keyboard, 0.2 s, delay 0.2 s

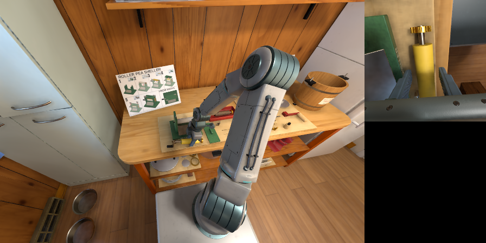R 50 673 448, -21 98 -4, 20 0 -98, 49. Base. Camera 721, 0 74 67, 100 0 0

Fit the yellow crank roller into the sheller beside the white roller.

> x28
